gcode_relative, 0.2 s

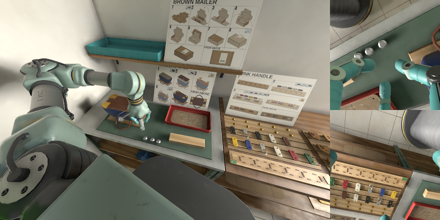R 329 -351 1117, 0 0 -100, 0 100 0, 142, tips 0 -82 147, 71 41 146, -71 41 146. L 325 314 954, 1 1 -100, -30 95 1, 36, tips 0 26 147, 22 -13 146, -23 -13 146. Base. Camera 93 40 1406, 60 35 -72, 50 -86 0

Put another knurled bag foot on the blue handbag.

T1 G91 G1 X0.3 Y-0.3 Z-0.2
T2 G91 G1 X-0.8 Y-0.8 Z-45.4 A0.2 B0.2 C-4.9 S35.4
